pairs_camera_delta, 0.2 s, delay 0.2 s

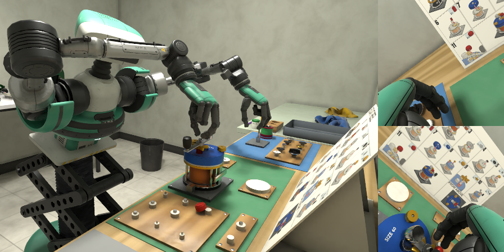R 30 18 732, -14 98 14, 84 19 -51, 10, tips 16 39 121, 23 67 124, 6 62 123, -10 40 63, -21 39 57. L 223 -5 962, -5 97 25, -89 -16 42, 29, tips 15 -24 124, 24 -69 125, 6 -69 125, -10 -40 66, -22 -40 59. Base. Camera 356, 5 -97 -25

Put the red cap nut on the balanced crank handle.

R: position x=-3 y=-9 z=-52 rotation rx=-3.8 ry=-30.0 rz=-15.1 grip=+26 thumb thumb_x=-1 thumb_y=-18 thumb_z=+3 index index_x=+1 index_y=+4 index_z=+1 middle middle_x=+0 middle_y=+10 middle_z=+2 ring ring_x=+0 ring_y=+0 ring_z=+2 little little_x=+0 little_y=+0 little_z=+2 | L: position x=+0 y=+0 z=+0 grip=+1 thumb thumb_x=+0 thumb_y=+1 thumb_z=+1 index index_x=+0 index_y=+0 index_z=+0 middle middle_x=-1 middle_y=+0 middle_z=+1 ring ring_x=+0 ring_y=+0 ring_z=+0 little little_x=+1 little_y=+0 little_z=-1 | base forward=+0 left=+0 turn_left=+0.0
